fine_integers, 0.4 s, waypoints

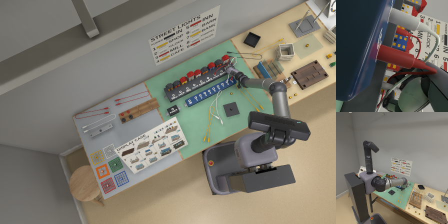R 681 -96 54, 86 -16 -48, 34 89 31, 0, tips 10 30 90, 16 46 92, 5 38 52, -8 37 47. Base. Camera -34 352 1687, 28 3 -96, -21 -97 -9
68082,-9566,5399,5605,20010,1072,0,1047,2998,8955,1563,4624,9171,521,3813,5244,-840,3670,4689,0,0,0

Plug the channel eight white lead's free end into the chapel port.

68088,-9610,5616,5548,20119,999,0,1711,4723,7937,1958,2828,7953,521,3814,5217,-834,3577,4699,21,-5,-5
